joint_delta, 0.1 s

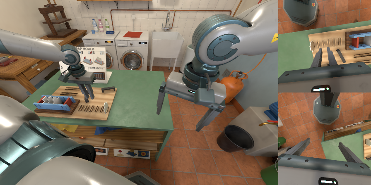R joints 127 14 -99 126 -59 70 -76, 362 12 1118, 0 0 -100, 0 100 0, 128. L joints 7 115 -22 131 100 -64 57, 355 502 990, -1 1 -100, -41 91 1, 22. Torso joints 709. Camera 126 41 1437, 63 34 -70, 47 -88 0

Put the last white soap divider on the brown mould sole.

R500501501500501500500500 L373461658522473471593500
